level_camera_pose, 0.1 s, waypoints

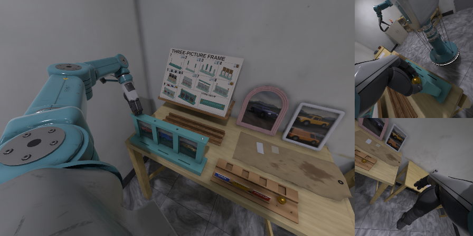R 468 322 -133, 0 100 0, 77 0 64, 96, tips 15 -12 123, 21 106 124, 4 106 125. L -206 413 556, 1 100 1, -65 0 76, 21, tips 16 -29 124, 22 -65 126, 4 -65 125. Base. Head 51 39. Camera 605, 0 63 77, 100 0 0
R617580217500600500577500564096t500500500i500500500m500500500 L449603389501600501435500576021t500500500i500500500m500500500 B500500500 E500500

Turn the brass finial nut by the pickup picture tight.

L449603389500600500458500591007t499492498i500506498m500503499
